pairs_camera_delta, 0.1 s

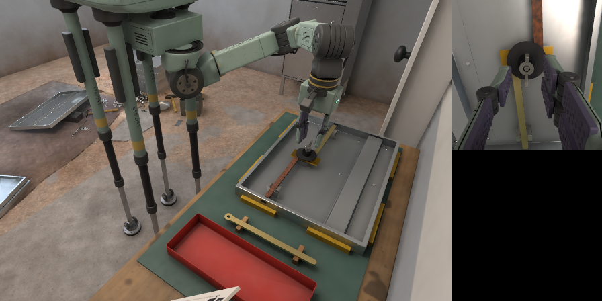R 220 -34 761, -1 79 61, -78 -39 49, 34. Base. Camera 1346, 1 -79 -61

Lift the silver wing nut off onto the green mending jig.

position x=+1 y=+12 z=+9 rotation rx=+0.0 ry=+0.8 rz=+0.6 | base forward=+0 left=+0 turn_left=+0.0
